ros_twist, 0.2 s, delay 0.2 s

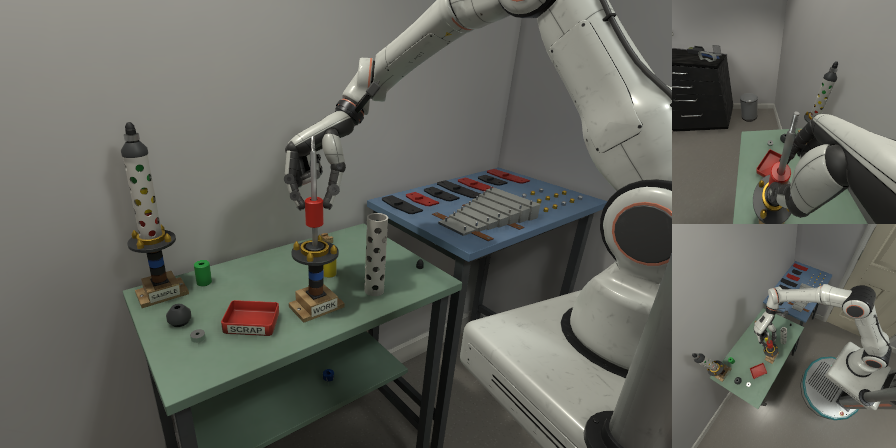R 578 274 988, -40 13 -91, 32 95 -1, 18, tips 22 40 176, 22 94 178, 9 64 89, -15 61 80, -31 60 73. Base. Camera -230 553 1330, 84 -34 -42, -38 -93 0

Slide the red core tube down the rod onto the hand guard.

twist: {linear: {x: -0.001, y: 0.003, z: -0.063}, angular: {x: 0.00, y: 0.00, z: 0.00}}
gripper: {position: 0.003}
thumb: {thumb_x: -0.005, thumb_y: -0.035, thumb_z: 0.007}
index: {index_x: -0.005, index_y: 0.031, index_z: 0.007}
middle: {middle_x: 0.000, middle_y: 0.000, middle_z: 0.000}
ring: {ring_x: 0.000, ring_y: 0.000, ring_z: 0.000}
little: {little_x: 0.000, little_y: 0.000, little_z: 0.000}
cmd_vel: {linear: {x: 0.000, y: 0.000}, angular: {z: 0.00}}
